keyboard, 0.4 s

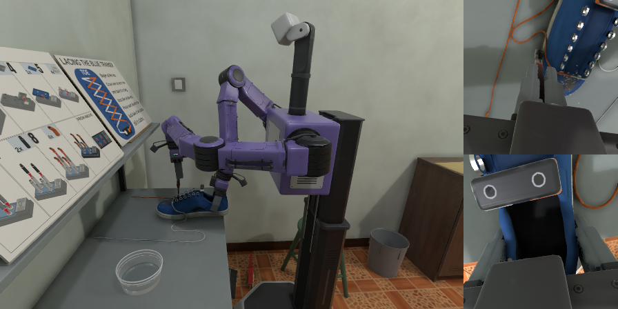R -61 526 927, -28 96 -2, -4 1 100, 73. L -215 419 976, 9 100 -1, 18 -3 -98, 9. Base. Camera 567, 1 31 95, 100 -2 0

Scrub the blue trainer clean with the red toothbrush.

R> x10 L> a27 f1 s8 k1 q16 j8 x9
